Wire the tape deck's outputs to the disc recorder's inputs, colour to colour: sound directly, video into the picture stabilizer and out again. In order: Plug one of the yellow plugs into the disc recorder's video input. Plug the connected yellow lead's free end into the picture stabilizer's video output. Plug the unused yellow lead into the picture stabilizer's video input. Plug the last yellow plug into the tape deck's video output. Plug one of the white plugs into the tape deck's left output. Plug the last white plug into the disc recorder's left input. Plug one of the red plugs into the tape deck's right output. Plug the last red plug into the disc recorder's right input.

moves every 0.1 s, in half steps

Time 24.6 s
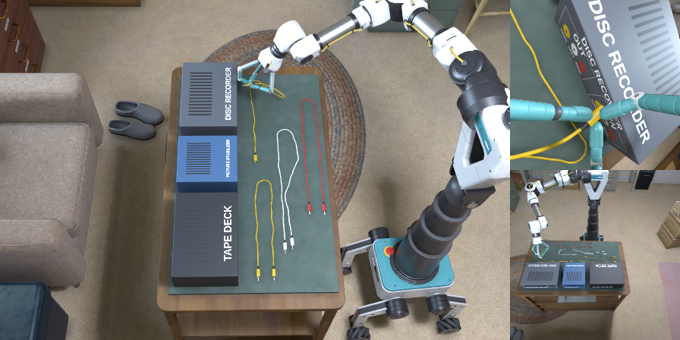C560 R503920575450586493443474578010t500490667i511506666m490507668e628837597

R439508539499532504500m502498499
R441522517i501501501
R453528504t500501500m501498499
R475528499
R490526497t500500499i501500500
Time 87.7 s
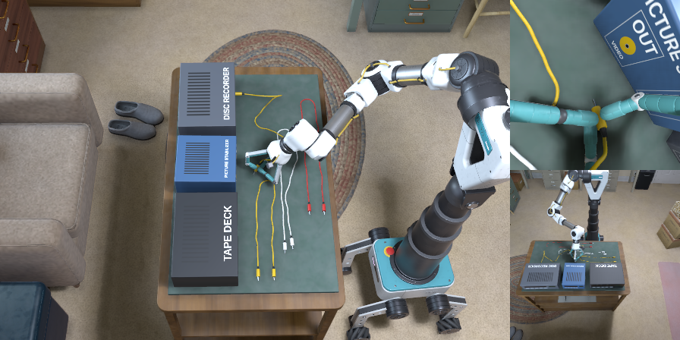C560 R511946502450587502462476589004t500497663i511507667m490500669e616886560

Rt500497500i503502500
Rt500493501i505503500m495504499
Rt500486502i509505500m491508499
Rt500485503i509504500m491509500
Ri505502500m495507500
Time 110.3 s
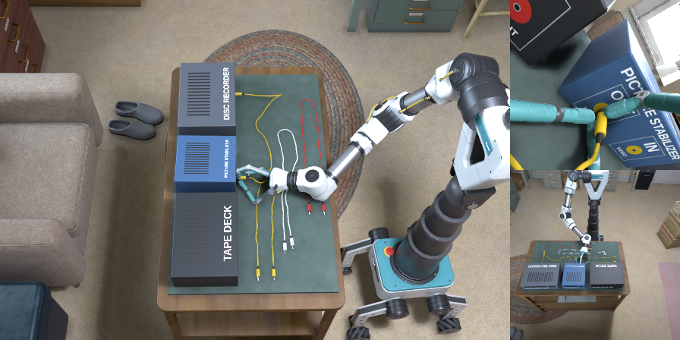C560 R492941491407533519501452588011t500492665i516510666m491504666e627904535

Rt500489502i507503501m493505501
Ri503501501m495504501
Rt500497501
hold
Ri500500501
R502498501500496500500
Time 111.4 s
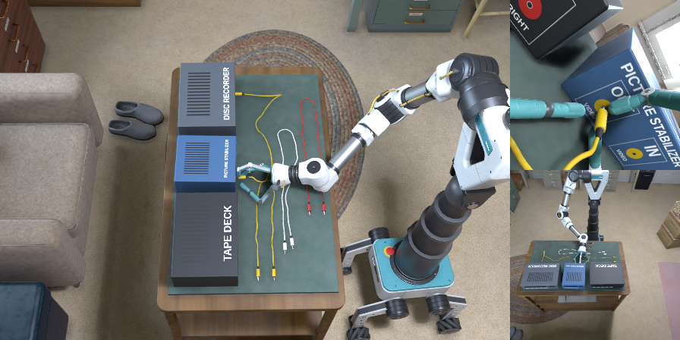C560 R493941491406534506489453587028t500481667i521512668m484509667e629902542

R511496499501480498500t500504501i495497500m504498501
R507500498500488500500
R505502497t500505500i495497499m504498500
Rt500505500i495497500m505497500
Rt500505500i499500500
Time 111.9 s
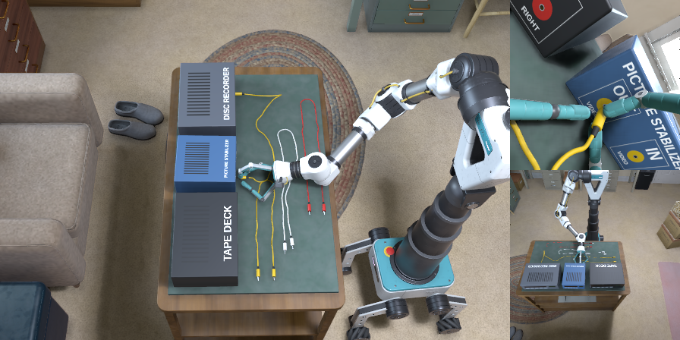C560 R494941491406534500483453586014t500488668i515508668m489506668e630900547

Rt500505500i501501500m504497500
Rt500505499m500500499
Rt500505500
Rt500505500
Rt500501499i498498499m503499499
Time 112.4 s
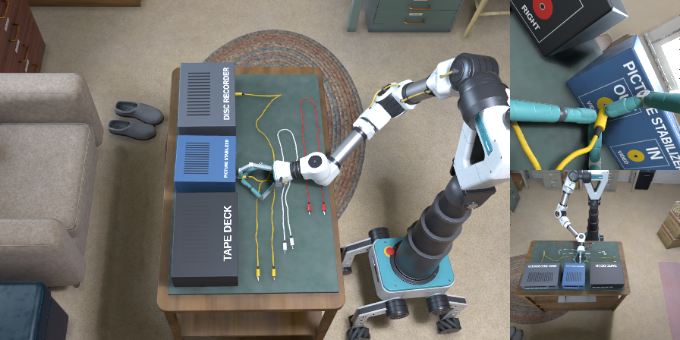C560 R494941491406534500483453586010t500496668i516510668m490506667e630900547

Rt500501497i494496497m506497497
Rt500502498m506496497
Rt500503498i492496496m506497497
Rt500504498i491495495m506497497
R502498499500502500500i490495495m507497497
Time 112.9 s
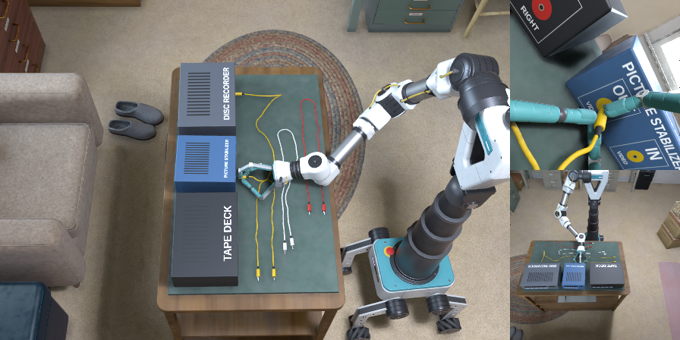C560 R494941491406534500483453586007t500496666i516509667m493503666e630900547

R503498497500510500500t500505497i489494494m508497496
R502500494500516500500t500506496i488493493m509496495e493510473
R502500492t500507496i487492493m510496494
R500500494t500506496i488492494
R499500498500504500500
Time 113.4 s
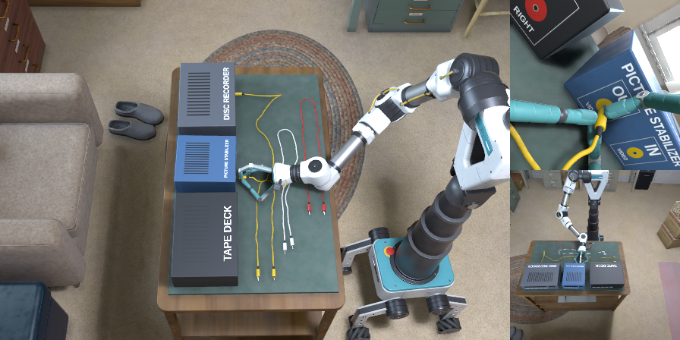C560 R494941491406534506489453588006t500497665i515510666m493503666e629902544

R497500497
R495500496
R492500498
hold
hold
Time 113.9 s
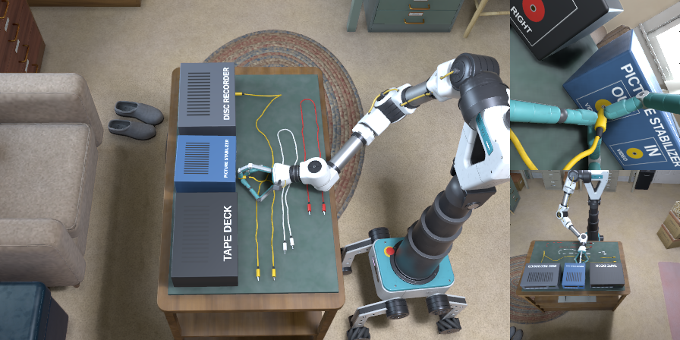C560 R494940491406534507490453588006t500497665i515510665m493503666e628902543

Rt500505497i489491495
hold
hold
R499500498t500504498i491491496m509497496
R501500498t500502499i493492497m507498497
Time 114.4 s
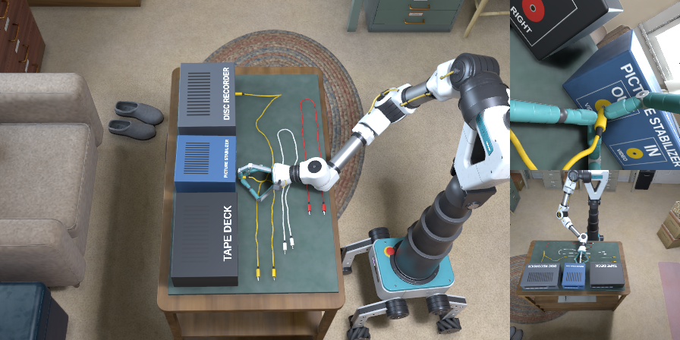C560 R494940491406534507490453588006t500496665i515509666m493503666e628902543

Rt500501500i494493498m505499498
Ri495494498m504500498
R499498498t500501500i495495499m503500499
R497498497i496495499
R495498496i496496499m502501499
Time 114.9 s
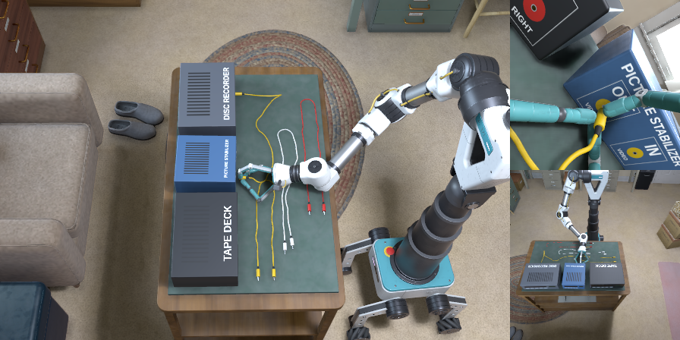C560 R494941491406534507490453588008t500495666i516507666m493503666e629902543

R492498498
Rt500501500i495498499
hold
Ri495499499
Ri496500499m503499499
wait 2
Rt500502499i493499498m505498498
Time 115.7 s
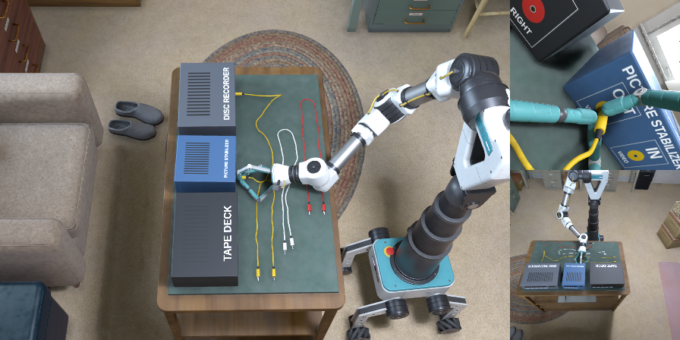C560 R493941490406534507490453588007t500496666i516506666m492504666e628902543

R498498499t500503498i491499497m508497497
R498500499
Rt500503498
R498502501t500503498i490499497
R498502501
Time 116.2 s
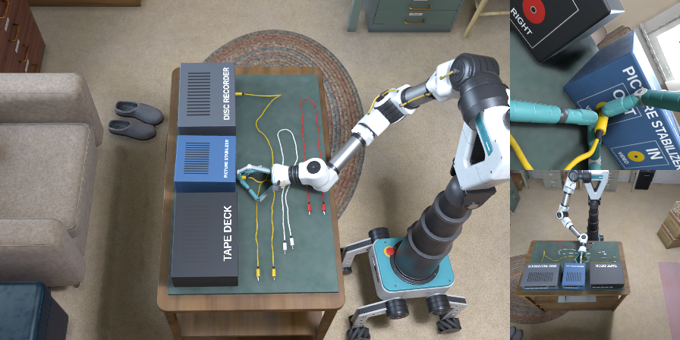C560 R493941490406534507490453588006t500497665i516506666m493504666e628902542

Rm507497496
R495502503t500503498
hold
hold
Ri491500498
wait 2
R498500501t500504498i489499498m508496496
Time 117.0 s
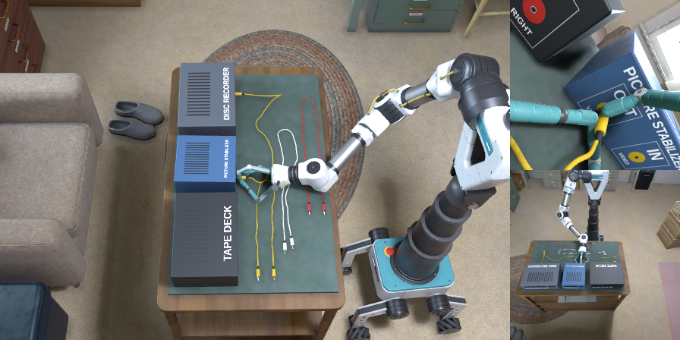C560 R493941490406534507490453588005t500497665i516506665m493503665e628902542

R498498501t500504497m509496495
R498496501
R498494499t500505497i491497497m509495496
R501490498
R501490496t500506497m509494496
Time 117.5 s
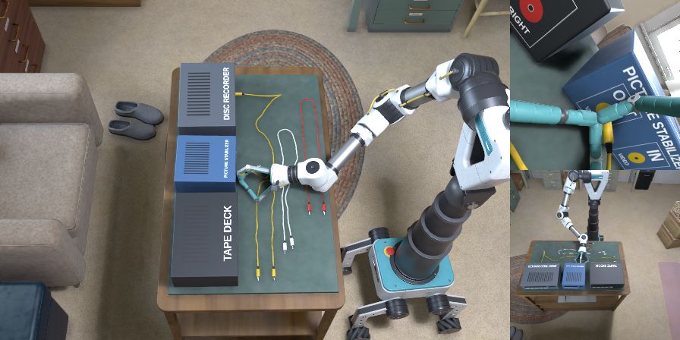C560 R492941490406534507490453588000t500498665i507504664m495504665e628902542

Rt500500503i501500504m500499503
Ri499499504m502498503
Rm503497501
Ri496498500
R507496498i495497499
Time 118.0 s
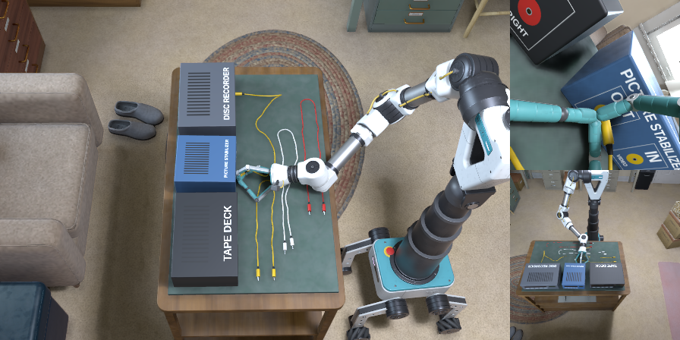C560 R492940490406534507490453588000t500496668i507504668m494503669e628902542

R517492498t500504498i497498498m505497497
R531490500t500504497i497498497
R541486501
R546484500m504498497
R546486500503496497500t500503498
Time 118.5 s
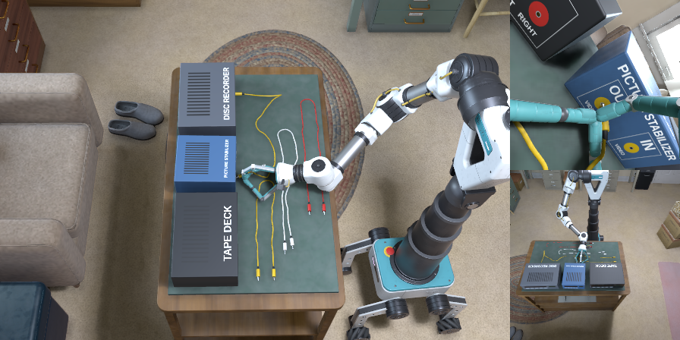C560 R497939490406534507489453588000t500497668i506503667m495503668e632902544

R541486503506494493500t500504498m504497497e515490537
R534490505512490487500t500507496i493496496m509494495
R527492507515486483500t500510494i489494493m512493492
R523496508518482478500
R522498510519478476500
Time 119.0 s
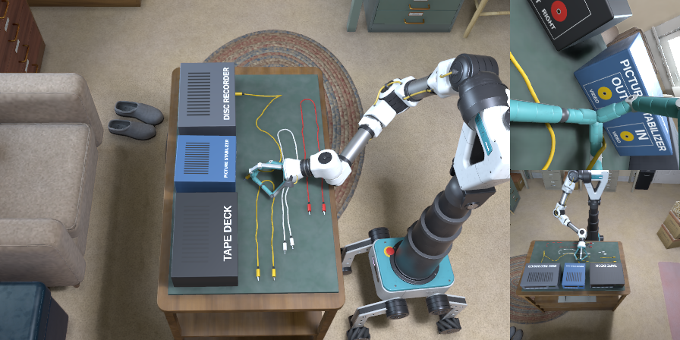C560 R504938491409542503479448583000t500498667i505504667m496504668e633899552

R522498510519478474500
R522498510522476473500
R521496508522478473500
R521498508522478473500
R521496508522478473500e464448542
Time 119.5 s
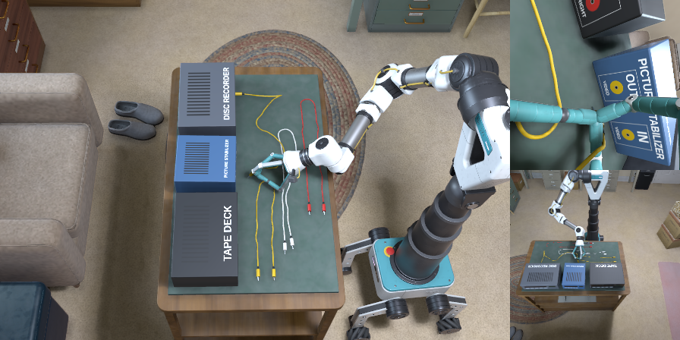C560 R509939493418558497457443570000t500498667i505504667m496504668e628891562

R523498508522476473500
R520498510522478473500
R523498508520478472500
R521498508520478472500
R520496510522478471500
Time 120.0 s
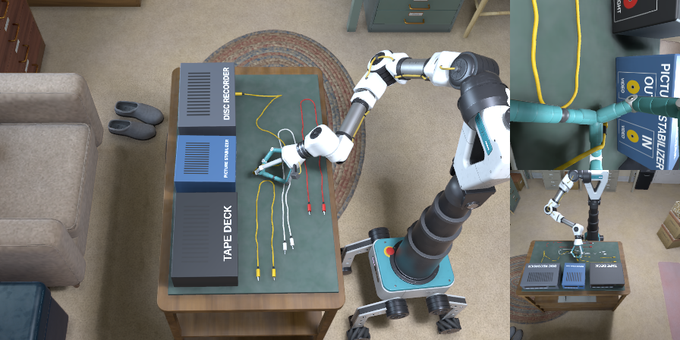C560 R513940495432573494436444553000t500498667i505504667m496504668e621882568

R521498508522476471500
R519498507522476473500t500508497i491494496m510493495
R519498505520476472500t500496507i503501510m497500510
R519498505520478472500t500468526i526514527m474514526
R519498505522478473500t500453528i536520527m464520526
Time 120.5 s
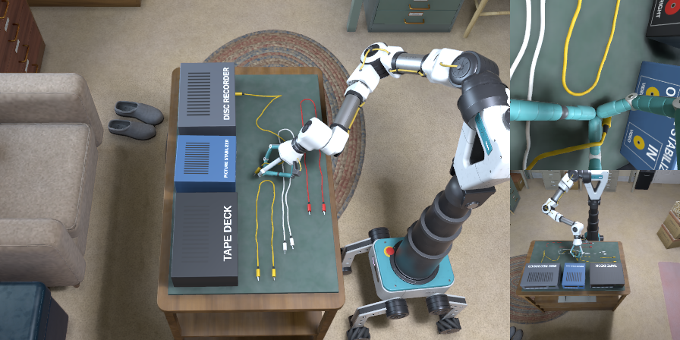C560 R518941497448585496419452533015t500487680i513507681m488507682e614875570

R519500505522478473500t500462518i536521518m463521518
R519500505522478473500t500480505e461470491
R525508507522478471500t500476504
R525510509522478471500t500474503
R526514509522478471500t500472503
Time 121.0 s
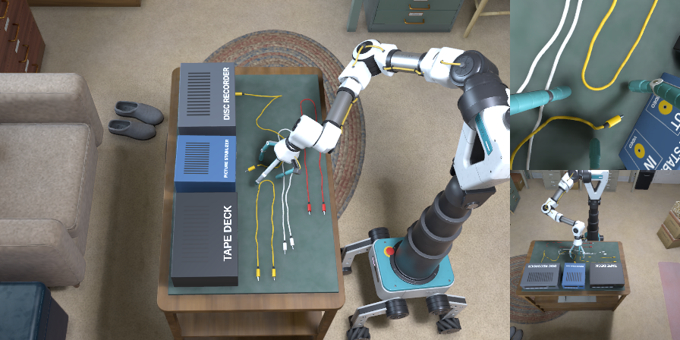C560 R522940498464593502407464513091t500456699i549528699m451528700e605869567

R528518510522478471500t500473501
R528518510522478473500t500474500
R526520509521478475500t500475499
R524520511521480477500t500476499
R523518508518482480500t500479498
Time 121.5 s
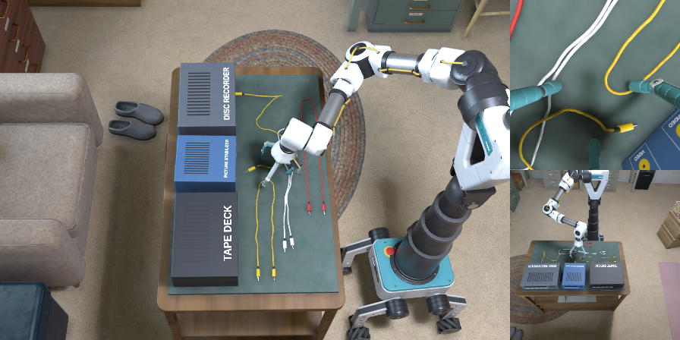C560 R526941500482598511402482495100t500442700i549528699m451528700e598867562

R521516508514486485500
R518508503510492492500
R515500498t500492500
R513494491t500492500
R511490489t500510501i492494500m508496499
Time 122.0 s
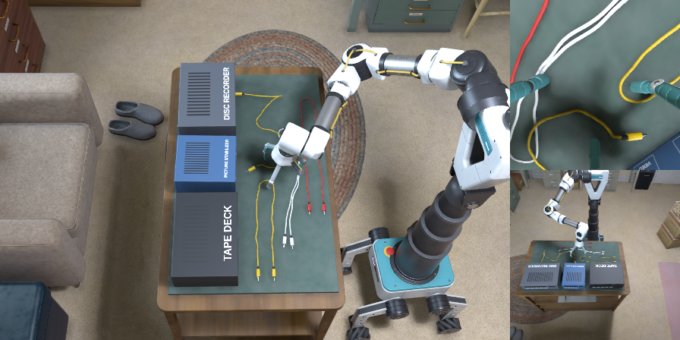C560 R530942501488598517401490488112t500426699i549529699m451528700e596866560

R509488488t500520501i484490499m516491499
R509486490t500524500i480488498m520489498
R509486490t500499500i508504500m492505500
R507486489t500496500m485509501
Rt500504500i509505501m491505501
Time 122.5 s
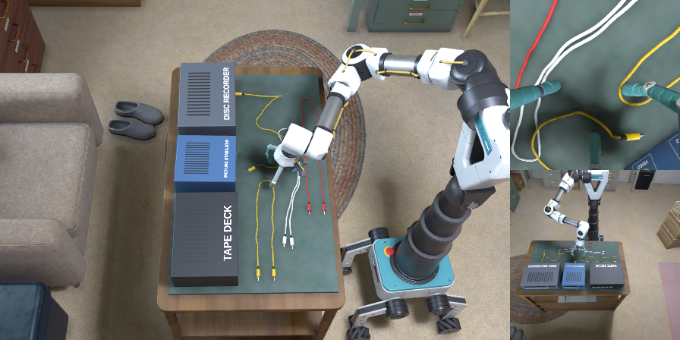C560 R531940499487598517401489488095t500441700i544525699m456526699e596866559

R504494495t500504500i504502500m496502500
Rt500499500i503502500
Rt500496500
Rm498501500
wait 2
R502500499
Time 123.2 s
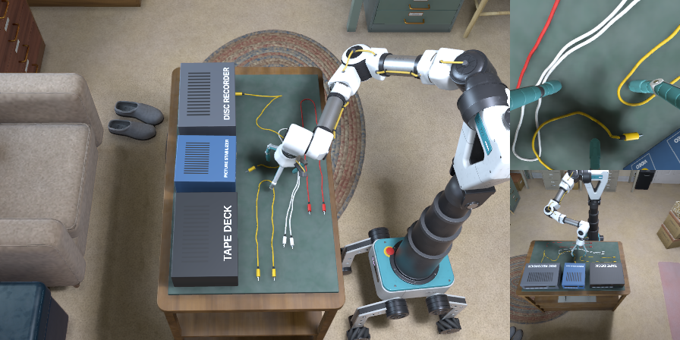C560 R531939498487598517401489488100t500443699i549528699m451528699e596866559

hold
hold
R502500499
R502500499
R502502499
R500500500
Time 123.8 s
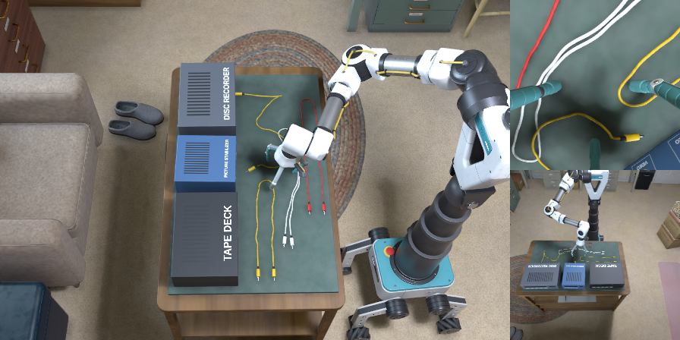C560 R531940498487598517401489488100t500443699i549528699m451528699e596866559

R496492507
R489486516
R485480523
R488482522
R492486514
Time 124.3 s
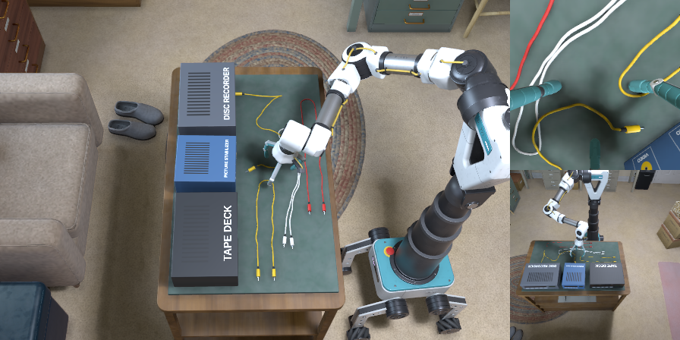C560 R530939501487598517401489488100t500443699i549528699m451528699e596865560

hold
hold
hold
R502494499t500501500i499499500m501499500
R502492499498502501500t500507500i494496500m506497500
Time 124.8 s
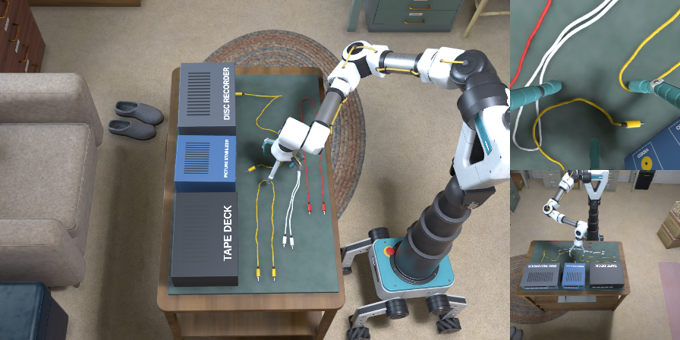C560 R529937503487598517401489488099t500444699i548528699m452528699e596865561

R502490499496504501500t500512500i489494500m511494500
R502490499493508502500t500512499i489494499m511494499
R502490501493510504500t500512486i489494487m510494487
R502490501491514504500t500512476i490494476m510494476
R499490502488518505500t500512472i490494472m510494472
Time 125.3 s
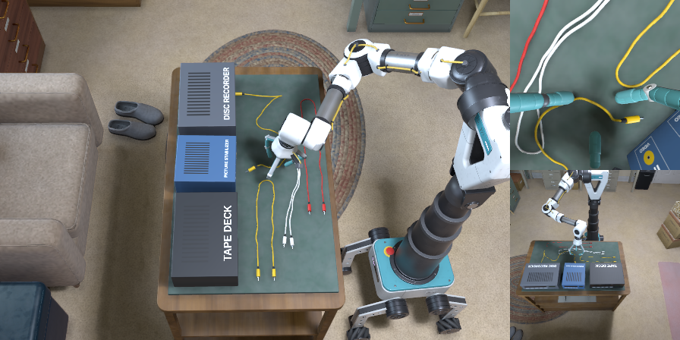C560 R529936503486598513401487495053t500466679i528516680m472516680e598864563

R497492503486520506500t500511483i492495482m508495482
R495492505483522508500t500510493i492495493m508495493
R494492507483524508500e520496526
R492494506481524507500t500505500i495498500m505497500e522496527
R490494508481526507500t500502500i499500500m501500500e524498527
